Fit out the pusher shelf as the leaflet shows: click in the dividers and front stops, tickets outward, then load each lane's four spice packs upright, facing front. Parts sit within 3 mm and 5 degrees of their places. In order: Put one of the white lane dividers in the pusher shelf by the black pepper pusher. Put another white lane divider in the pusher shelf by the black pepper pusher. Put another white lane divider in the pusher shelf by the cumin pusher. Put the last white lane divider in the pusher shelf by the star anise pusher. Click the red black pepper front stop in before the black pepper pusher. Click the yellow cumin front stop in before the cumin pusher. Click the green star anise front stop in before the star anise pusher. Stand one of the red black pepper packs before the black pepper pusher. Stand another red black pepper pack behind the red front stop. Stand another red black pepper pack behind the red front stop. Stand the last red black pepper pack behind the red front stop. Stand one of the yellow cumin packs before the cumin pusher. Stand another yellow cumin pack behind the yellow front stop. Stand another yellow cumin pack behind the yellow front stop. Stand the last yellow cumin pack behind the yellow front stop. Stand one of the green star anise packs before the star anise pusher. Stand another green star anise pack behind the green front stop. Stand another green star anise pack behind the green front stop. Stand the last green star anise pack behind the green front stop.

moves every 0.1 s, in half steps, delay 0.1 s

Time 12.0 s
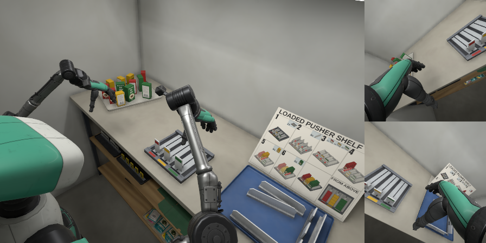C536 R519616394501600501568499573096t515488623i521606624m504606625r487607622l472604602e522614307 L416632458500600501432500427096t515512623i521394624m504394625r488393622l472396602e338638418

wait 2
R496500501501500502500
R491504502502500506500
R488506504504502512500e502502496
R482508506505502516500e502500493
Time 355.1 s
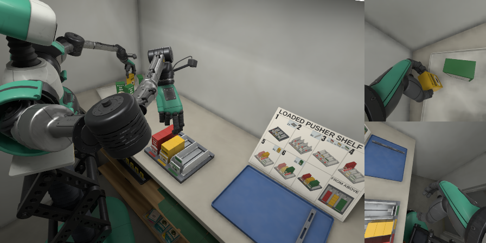C536 R499606395499599516535516408051t515514624i524580626m506580625r490540566l478539560e475559329 L414667613493599487464485408045t515483624i523422625m506422625r490460563l479461557e364590530

Ll500500498
Li498523495r500500497l500500498
L500496500
L500488500r500499497l500499498
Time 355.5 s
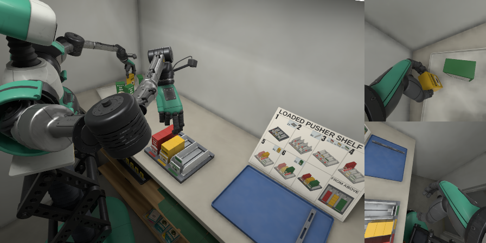C536 R499606395499599516535516408051t515514624i524580626m506580625r490540566l478539560e475559329 L414667613494599487464485408045t515483624i524423625m507423625r490460560l479461555e364590530

L500470500
L499446498
L499428498r500499498l500499498
L500422500
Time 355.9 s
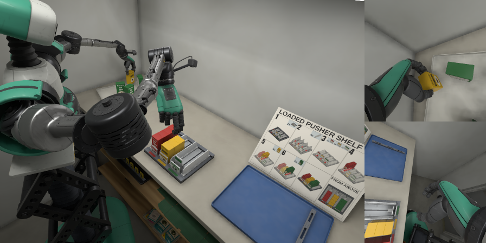C536 R499606395499599516535516408051t515514624i524580626m506580625r490540566l478539560e475559329 L414659613494599487464485408045t515483624i524423626m507423625r490459558l478460553e362587530

L500428500
L502436499r500499499l500499499
L503446500
L501458502
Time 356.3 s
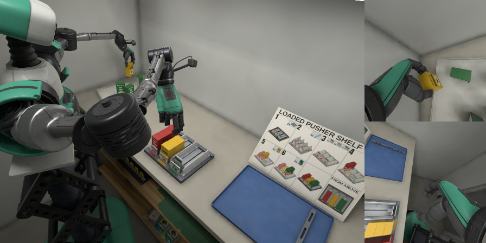C536 R499606395499599516535516408051t515514624i524580626m506580625r490540566l478539560e475559329 L414644613494599487464485408045t515483624i524423626m507423625r490458556l478458551e358584530

L498470501
L499482498
L499490498
L500494500
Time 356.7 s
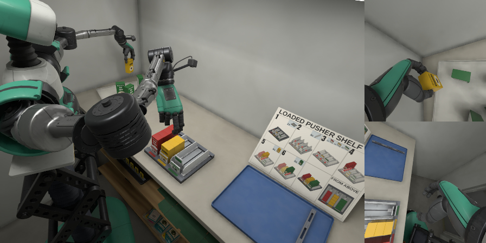C536 R499606395499599516535516408051t515514624i524580626m506580625r490540566l478539560e475559329 L414639613494599486464485408045t515483624i524423626m507423625r490458556l478458551e357582530

hold
hold
hold
hold
L520494483500508500500
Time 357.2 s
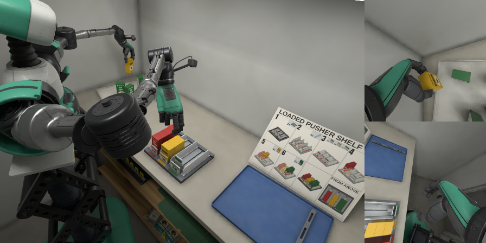C536 R499606395499599516535516408051t515514624i524580626m506580625r490540566l478539560e475559329 L414638613494599486464485408045t515483624i524423626m507423625r490458556l478458551e357582530

L542488463500514500500
L561486447500520500500
L571490437500524500500
L576494428500526500500e501492502
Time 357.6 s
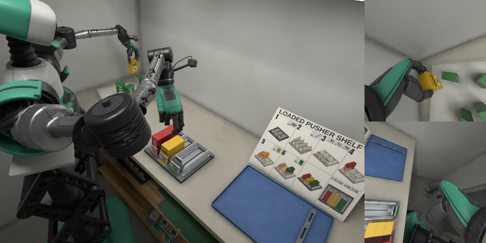C536 R499606395499599516535516408051t515514624i524580626m506580625r490540566l478539560e475559329 L424636605492599488454485413045t515483624i524423626m507423625r490458556l478458551e356582529

L577498423500526500500e506490501
L575498419499526498500
L571500417499526498500
L569498416500528500500
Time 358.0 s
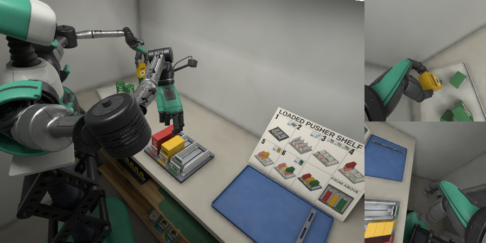C536 R499606395499599516535516408051t515514624i524580626m506580625r490540566l478539560e475559329 L441636588490599490438486423045t515483624i524423626m507423625r490458556l478458551e358581530

L567500413498528501500
L564500412497528500500
L562498409499526498500
L558500407499526498500e521492502
